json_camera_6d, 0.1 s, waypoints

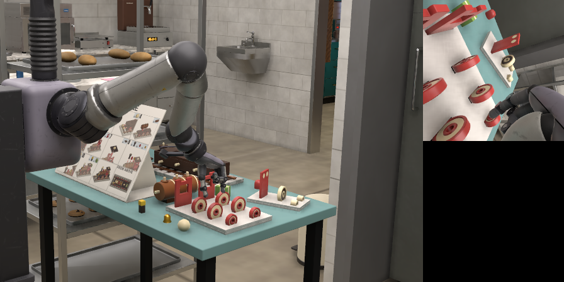R 9 135 1767, 17 99 0, 75 -13 65, 34, tips 13 7 105, 13 69 105, 5 37 61, -8 34 55. Base. Camera 615, 2 -97 -22
{"arm": {"position": [0.009, 0.135, 1.767], "rotation": [-0.643, 0.113, 0.758, 0.747, -0.128, 0.652], "gripper": 0.034, "thumb": [0.013, 0.007, 0.105], "index": [0.013, 0.069, 0.105], "middle": [0.005, 0.037, 0.061], "ring": [-0.008, 0.034, 0.055]}, "base": [0.000, 0.000, 0.000]}

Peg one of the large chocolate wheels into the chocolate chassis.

{"arm": {"position": [0.008, 0.143, 1.769], "rotation": [-0.648, 0.118, 0.753, 0.743, -0.121, 0.658], "gripper": 0.040, "thumb": [0.013, 0.003, 0.105], "index": [0.013, 0.075, 0.105], "middle": [0.005, 0.037, 0.063], "ring": [-0.009, 0.033, 0.056]}, "base": [0.000, 0.000, 0.001]}
